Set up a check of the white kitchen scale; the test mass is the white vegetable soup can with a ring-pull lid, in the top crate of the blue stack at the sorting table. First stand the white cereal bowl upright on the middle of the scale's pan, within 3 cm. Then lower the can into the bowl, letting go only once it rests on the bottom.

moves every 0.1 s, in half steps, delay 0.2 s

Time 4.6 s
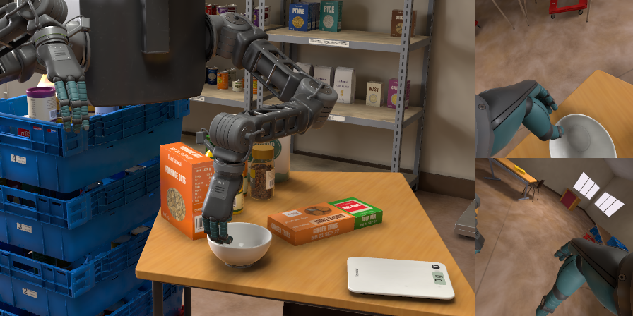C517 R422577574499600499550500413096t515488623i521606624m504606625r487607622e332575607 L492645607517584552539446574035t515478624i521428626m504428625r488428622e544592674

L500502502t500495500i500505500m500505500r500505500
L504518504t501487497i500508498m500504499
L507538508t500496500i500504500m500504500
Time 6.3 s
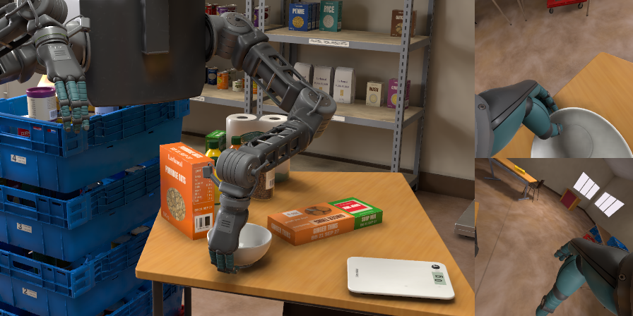C517 R422577574499600500550500413096t515488623i521606624m504606625r487607622e332575607 L495665611517584552539446574023t515472624i521434625m504434625r488433622e544599679

Li500503500m500504500r500505500
Lt500497500i500504500m500505500r500505500
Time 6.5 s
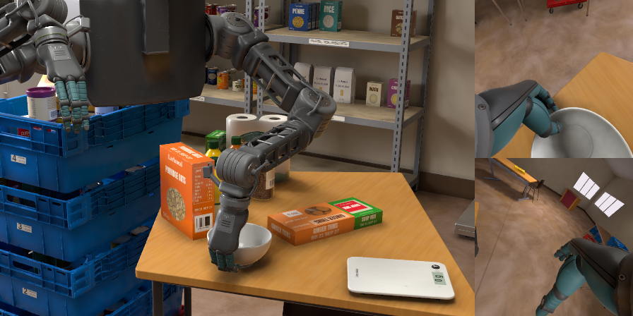C517 R422577574499600500550500413096t515488623i521606624m504606625r487607622e332575607 L495665611517584552539446574017t515469624i521436625m504439625r488437622e544599679

Lt500496500i500504500m500504500r500505500
Li500504500m500504500r500505500
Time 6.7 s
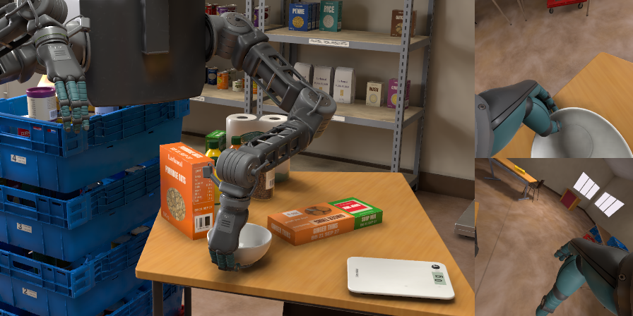C517 R422577574499600500550500413096t515488623i521606624m504606625r487607622e332575607 L495665611517584552539446574013t515467624i521438625m504441625r488440622e544599679

Lt500496500i500504500m500505500r500505500
Lt500496500i500504500m500505500r500504500
